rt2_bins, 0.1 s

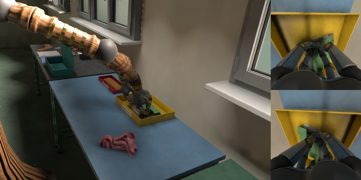R 870 -175 54, 42 0 -91, -64 71 -30, 0, tips 0 -5 182, 12 2 182, 0 15 179, -18 1 179. L 870 14 52, 42 0 -91, 64 70 30, 3, tips 0 8 179, 11 -2 179, 1 -14 178, -15 1 177. Base. Camera 104 -1315 808, 46 79 -40, 88 -48 6

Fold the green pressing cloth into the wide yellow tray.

0 128 128 128 129 130 128 255 128 125 130 131 128 130 129 131 129 126 128 129 128 128 128 128 130 128 255 128 131 130 131 127 130 128 126 130 125 128 129 128 128 128
